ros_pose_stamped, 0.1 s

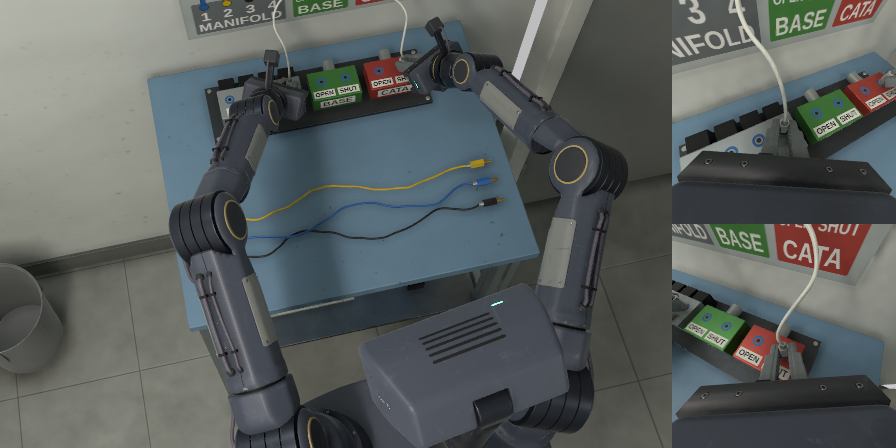R 773 -173 65, 63 37 -68, 51 -86 0, 12. L 769 61 66, 65 -36 -67, -49 -87 0, 12. Base. Camera -170 176 1543, 39 -9 -92, -21 -98 0
right_pose: {position: {x: 0.7729, y: -0.1732, z: 0.0647}, orientation: {x: -0.883, y: -0.241, z: -0.388, w: 0.106}}
right_gripper: {position: 0.0118}
left_pose: {position: {x: 0.7693, y: 0.0613, z: 0.0658}, orientation: {x: 0.883, y: -0.234, z: 0.395, w: 0.102}}
left_gripper: {position: 0.0118}
base: {forward: 0.0000, left: 0.0000, turn_left: 0.000}

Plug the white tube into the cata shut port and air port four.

right_pose: {position: {x: 0.7729, y: -0.1734, z: 0.0678}, orientation: {x: -0.882, y: -0.240, z: -0.391, w: 0.106}}
right_gripper: {position: 0.0268}
left_pose: {position: {x: 0.7684, y: 0.0614, z: 0.0690}, orientation: {x: 0.882, y: -0.233, z: 0.396, w: 0.102}}
left_gripper: {position: 0.0268}
base: {forward: -0.0001, left: 0.0001, turn_left: 0.000}
